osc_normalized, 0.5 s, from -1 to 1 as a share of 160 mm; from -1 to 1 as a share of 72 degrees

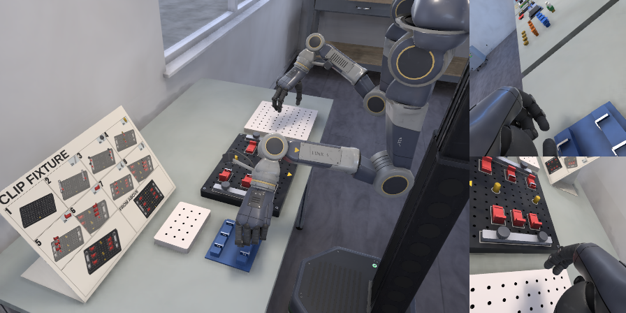R 408 -203 98, 0 0 -100, 62 79 0, 80, tips 15 -1 124, 24 94 125, 6 94 125, -10 40 66, -21 39 59. L 360 428 46, 0 13 -99, 0 -99 -13, 3, tips 18 -34 106, 18 -60 108, 7 -43 74, -10 -41 66, -22 -39 60. Base. Camera 196 962 709, 28 -76 -59, -94 -35 1

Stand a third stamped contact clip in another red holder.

[0.000, 0.000, 0.000, 0.000, 0.000, 0.000, -0.66, 0.000, 0.000, 0.000, 0.000, 0.000, 0.000, 0.000, 0.000, 0.000, 0.000, 0.000, 0.000, 0.000, 0.000, 0.000, -0.016, 0.061, -0.157, -0.007, -0.001, -0.004, 0.93, 0.000, 0.000, 0.000, 0.000, 0.000, 0.000, 0.000, 0.000, 0.000, 0.000, 0.000, 0.000, 0.000, 0.000, 0.000, 0.000, 0.000, 0.000]
